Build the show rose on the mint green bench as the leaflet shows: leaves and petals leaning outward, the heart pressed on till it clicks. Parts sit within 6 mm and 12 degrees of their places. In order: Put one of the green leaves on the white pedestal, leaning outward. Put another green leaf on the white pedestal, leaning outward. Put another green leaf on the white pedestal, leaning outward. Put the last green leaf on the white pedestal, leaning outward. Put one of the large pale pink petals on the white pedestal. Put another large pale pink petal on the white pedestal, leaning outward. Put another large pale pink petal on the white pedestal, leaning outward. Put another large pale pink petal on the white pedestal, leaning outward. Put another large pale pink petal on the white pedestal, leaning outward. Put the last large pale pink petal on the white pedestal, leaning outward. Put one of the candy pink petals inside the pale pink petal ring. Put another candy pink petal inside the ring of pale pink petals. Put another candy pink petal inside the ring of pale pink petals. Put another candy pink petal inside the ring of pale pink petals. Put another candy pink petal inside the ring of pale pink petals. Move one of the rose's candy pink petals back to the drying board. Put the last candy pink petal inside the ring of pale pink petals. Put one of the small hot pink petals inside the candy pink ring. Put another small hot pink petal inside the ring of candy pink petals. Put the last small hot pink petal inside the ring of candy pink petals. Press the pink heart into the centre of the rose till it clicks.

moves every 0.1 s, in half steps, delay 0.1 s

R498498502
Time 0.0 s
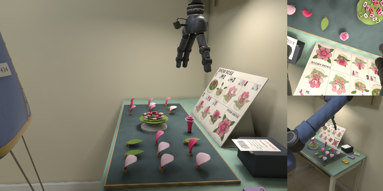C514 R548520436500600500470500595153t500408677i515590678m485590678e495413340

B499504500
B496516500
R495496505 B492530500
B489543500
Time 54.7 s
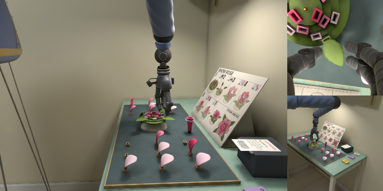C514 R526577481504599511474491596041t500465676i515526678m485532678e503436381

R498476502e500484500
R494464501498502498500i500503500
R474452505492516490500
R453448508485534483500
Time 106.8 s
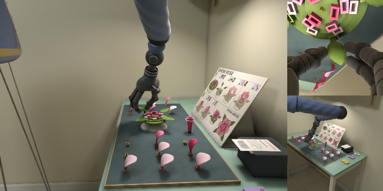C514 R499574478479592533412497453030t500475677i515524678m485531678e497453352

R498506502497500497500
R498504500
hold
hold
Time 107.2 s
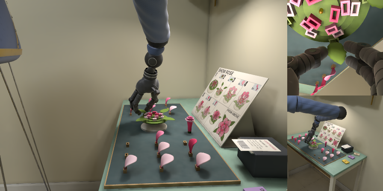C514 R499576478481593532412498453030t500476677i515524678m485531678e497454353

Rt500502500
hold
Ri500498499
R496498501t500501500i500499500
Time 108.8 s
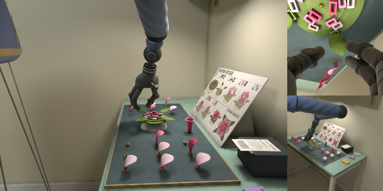C514 R499569480484593533407497463037t500470677i515528678m485529678e498451353

R510490559491584504500e507524546
R511498562492584507500e508526559
R513496562494584507500e508524569
R511498562494586507500e507528575
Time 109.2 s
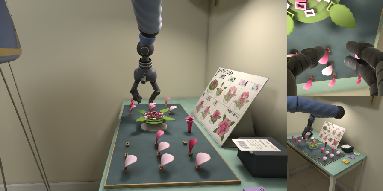C514 R503566493500595532403492524037t500470677i515528678m485529678e499455362

R511498562496586507500e505526583
R513498562496588507500e504524589
R513496562498588508500e500522594
R513498566500590508500e496524597
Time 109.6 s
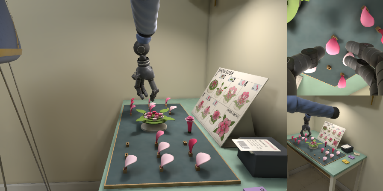C514 R507566505512596525438488578037t500470677i515528678m485529678e500460380

R514498566503592507500e491524598
R514498566505594507500e487526598
R514502566507594508500e484528597
R511512562507586506500e482520594
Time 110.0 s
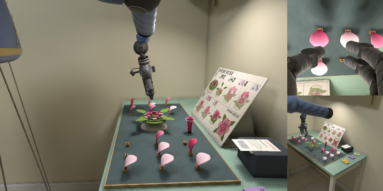C514 R511566519519597516502484599037t500470677i515528678m485529678e499465400

R507528542504562501500e487504573
R505532526502538498500e492496547
R502524511502516498500e499488524
R500512502e502488511
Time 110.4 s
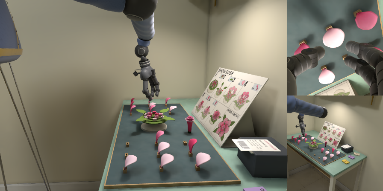C514 R513572529522597509548481586037t500470677i515528678m485529678e496467416

R498504500500500500500e501492506
Re500498502
hold
hold
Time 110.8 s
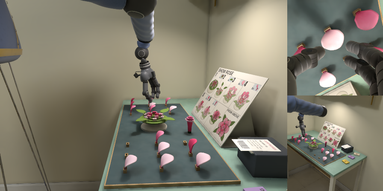C514 R514574529522597509550481584037t500470677i515528678m485529678e496464418

R498504500t500494499i500506500m500506500
R498514500500498500500t500491499i500509500m500509500
R498526500t500492500
R498534500502498500500
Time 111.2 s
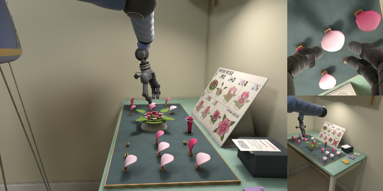C514 R514576529522597509549481585049t500464676i515534678m485535678e496465417

R496530499
R496520499
R498510502
R498506502
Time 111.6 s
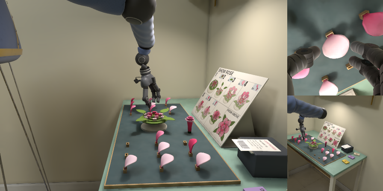C514 R514582529522597510549480585054t500461677i515537678m485538678e495469417

hold
hold
hold
Rt500505500i500495500m500495500
hold
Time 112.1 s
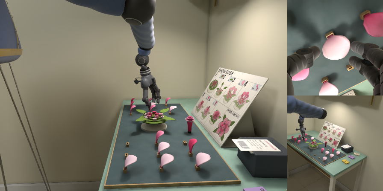C514 R514583529522597510549480585054t500461677i515537678m485538678e495470417

Rt500506500i500495500m500495500
Rt500501500i500500499m500495500
Rt500503499i500498499m500499500
Rt500505498i500495499m500498499
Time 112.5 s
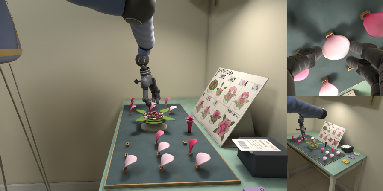C514 R514583529522597510549480585046t500465677i515535678m485531678e495470417

Rt500508498i500492499m500497499
hold
Ri500491499m500497500
Rt500507499
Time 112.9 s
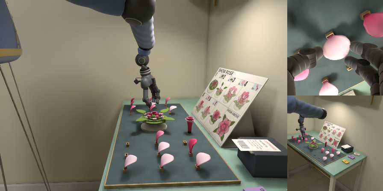C514 R514583529522597510549480585042t500468676i515535678m485529677e495470417

Ri500490498m500498500
hold
hold
R496496499501504496500
R494494499503506495500
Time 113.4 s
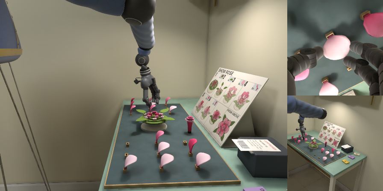C514 R514583529522597510549480585041t500468677i515535678m485527677e495470417

R494488499503504495500
R496480501500504498500
R498466502500506500500
R498454502500508500500e506472509
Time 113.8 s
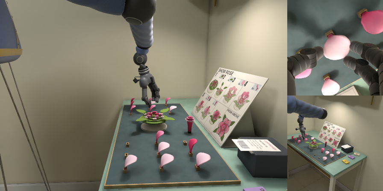C514 R513580528525596511552477582041t500468677i515535678m485527677e496469415

R498432500498512500500e515426517
R499416496498514500500e518394520
R505424466500514500500e520392494
R509448430500516502500e521412458
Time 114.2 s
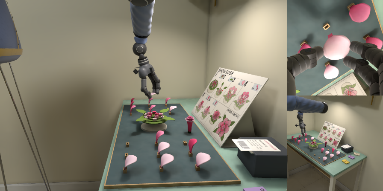C514 R513565527526596509559477578041t500468677i515535678m485527677e498455418

R514470405500516502500e519450430
R514490397499514504500e514486417
R516496395499514504500
R514500397498516502500
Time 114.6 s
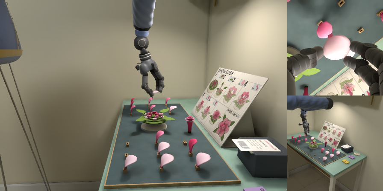C514 R516561507526596506567477571041t500468677i515535678m485527677e502442403

R514498397498516500500
R514498397498514500500e501494410
R514498397500514502500
R514498397500516502500
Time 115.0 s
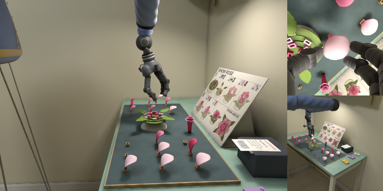C514 R520561484527596503574477563041t500468677i515535678m485527677e503442384

R514500397498516502500t500507499i500489498m500498500
R512498404498514502500e489496418
R511500421500514500500e488496432
R506502442500514500500i500491498e490502451
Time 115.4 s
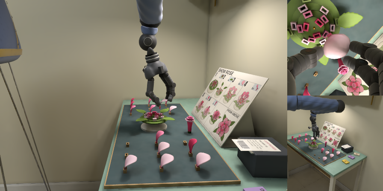C514 R523561463526597500581478554039t500468677i515534678m485525677e501441364

R503508468498512502500t500505498i500492498m500502500e496508481
R500506490498510500500t500504499i500493499
R498504500t500503499m500503500
Rt500504499i500492498
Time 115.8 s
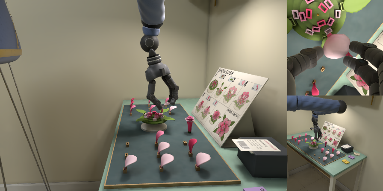C514 R524563456526597498586478547040t500468677i515534678m485527677e500442358

Rt500505499i500491498m500499500
Rt500507498i500490498
Rt500508498i500490498m500497500
R500504502502502500500
R500510500504504499500t500507498m500499500
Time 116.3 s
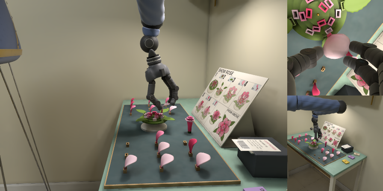C514 R524563456526597498586478547040t500468677i515534678m485526677e500442358

R498514498i500491498
R498514498502502498500t500506499m500501500
R498516502t500505499i500492498m500502500
R498514502
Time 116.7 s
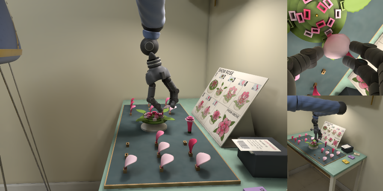C514 R525566456526597499586477545039t500469677i515534678m485525677e500444357

R498514502t500505499
R498512500i500491498
R498508502t500506498
R498502502i500490498m500499500
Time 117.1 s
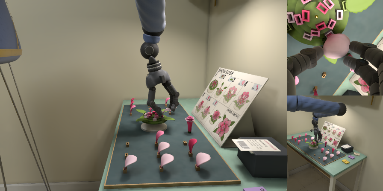C514 R525570456526597499587477544040t500468677i515534678m485527677e499447357

R496500501
Rt500507499
Ri500489498m500499500
hold
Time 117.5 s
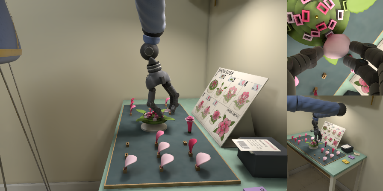C514 R524570456526596500587477544039t500469677i515534678m485526677e499447357

Rt500506499i500492499
R500498502t500502500i500497500
Rt500499500i500501500m500501500
R499498504500500500500t500497500i500502500m500503500
Rt500496499i500503499m500505500
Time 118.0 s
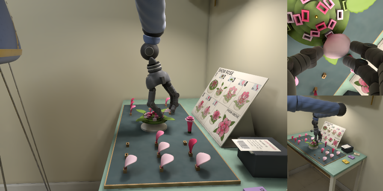C514 R525570456526597500587477544041t500467677i515536679m485526677e499447357

R498498502i500503499
Rt500497500i500501500m500506501
R496492501i500498500
R498486502m500504501
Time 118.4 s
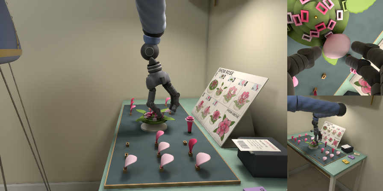C514 R525570456526597500587477544049t500464677i515538678m485532678e499448357

R498476500m500503500e500486492
R493466492e499478485
R484460470500494500500e492474460
R471464443498488502500
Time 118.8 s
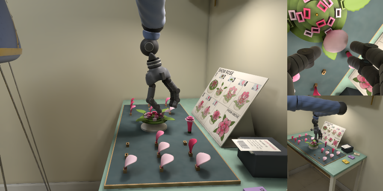C514 R524565455526596500586476545050t500463677i515536678m485535678e499444356

R459476414498482502500
R453490396498478502500
R448498389498476502500e451492375
R446498386498476502500
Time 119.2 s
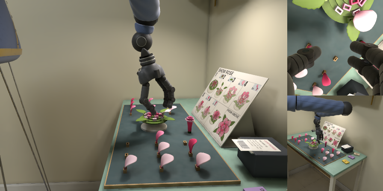C514 R515561435526597502579478557050t500463677i515536678m485535678e493441336

R448498391498478502500
R448498391498478502500
R448498389498476502500e414494377
R448498387498476502500
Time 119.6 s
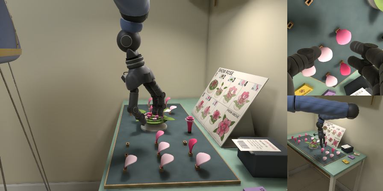C514 R504561411525597505568479570050t500463677i515536678m485535678e480440310

R448498389498478502500
R448502391498478502500
R453518404498480502500
R463536423498484500500
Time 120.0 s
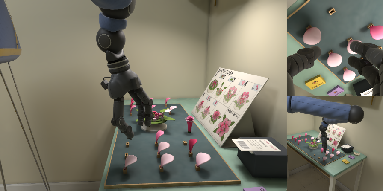C514 R493562387523597508555480581050t500463677i515536678m485535678e458439284

R479548457500490500500
R491550484e484510488
R496534499
R500516502
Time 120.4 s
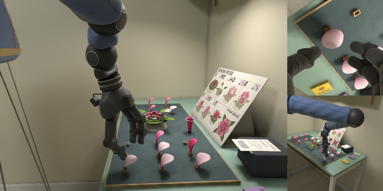C514 R490573379522597509549481585050t500463677i515536678m485535678e447441276

hold
hold
R496496501
hold
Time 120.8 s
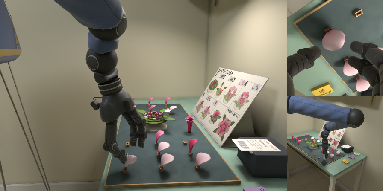C514 R490574378522597509550480584050t500463677i515536678m485535678e447441276

hold
hold
R500496502
hold
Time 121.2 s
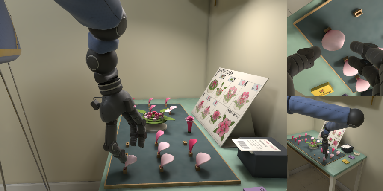C514 R490574379522597509550480585050t500463677i515536678m485535678e448441276

hold
R497498503
hold
hold
R498504500t500498500i500502500m500502500
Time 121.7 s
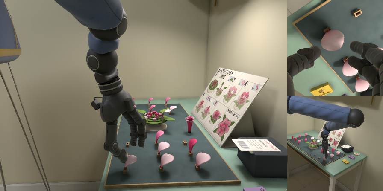C514 R490574379522597509550480585050t500463677i515536678m485535678e448442276

R498512500498500500500
R498524502
R500530502498500502500
R498528502
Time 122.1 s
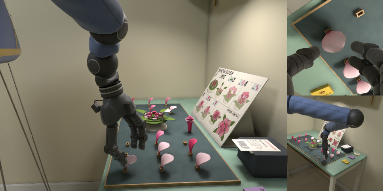C514 R490577379522597508550481585054t500461677i515538678m485537678e449443277

R497518503
R496510501
R498504500
hold
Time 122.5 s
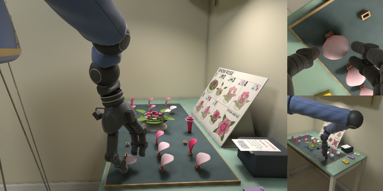C514 R490582379521597508550482585054t500461677i515538678m485537678e451445279

R498498502
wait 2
Rt500505500i500496500m500496500
Ri500495500
Rt500505500i500495500m500495500
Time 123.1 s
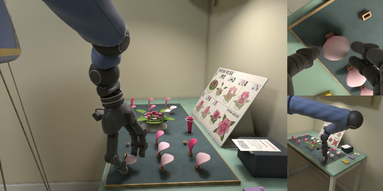C514 R490583379522597508550482585053t500462677i515537678m485537678e451445279

Rt500501500i500499500m500496500
Rt500502499i500499499m500500501
Rt500505499i500496499m500499500
Rt500508498i500494499m500497499
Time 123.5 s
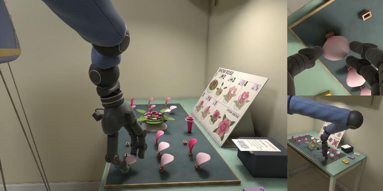C514 R490583379522597508550482585046t500465677i515535678m485532678e451445279

Rt500508498i500493499m500496499
Rt500508498i500492499m500496499
Ri500491498m500497499
hold
hold
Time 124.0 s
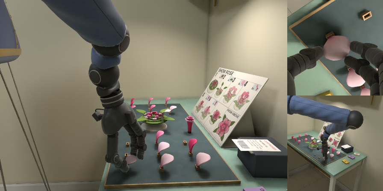C514 R490583379522597508550482585042t500468676i515535678m485528677e451445279

R498494502503500495500
R496492499504502493500
R494486499503502495500
R496478501502498498500
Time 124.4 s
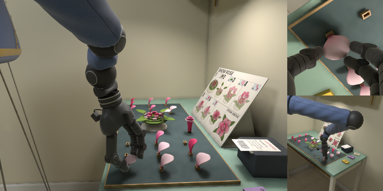C514 R490582378525596509550479584041t500468676i515535678m485527676e449445277

R498464502500486500500
R498452502500476500500
R498432502500470502500e470470475
R497414503497464503500e476466480
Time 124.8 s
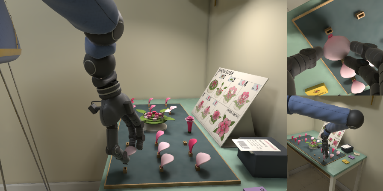C514 R490574378524596513540479589041t500468676i515535678m485527676e445443274

R506408522497462503500e494466491
R511420543497462503500
R521450572497462503500
R527480596497462503500
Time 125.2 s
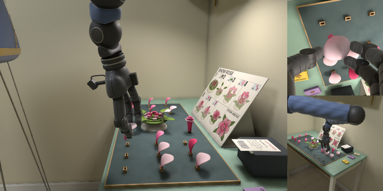C514 R491557384518597517513480597041t500468676i515535678m485527676e444436273

R530494607498462502500
R529498604498464502500e587498580
R525496602498464502500e583494583
R525494602498462502500e578494586
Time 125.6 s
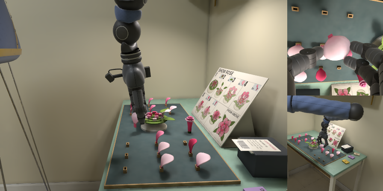C514 R498556406511597519486482597041t500468676i515535678m485527676e463436289

R525496602498462502500
R527496606498462500500
R527498602498464500500
R527496602498464500500e559496598
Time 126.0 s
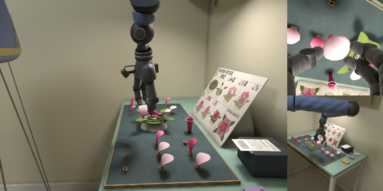C514 R504556428504598520459484590041t500468676i515535678m485527676e480435310

R523496593498464500500e551490595
R519496582498464500500
R514496560498462500500
R509496537498460500500
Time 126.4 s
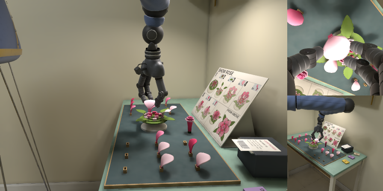C514 R510556447498598518436485576041t500468676i515535678m485527676e491433331

R503496517498446500500
R501496504500432498500e513482527
R500496502500416498500
R499496504500408500500
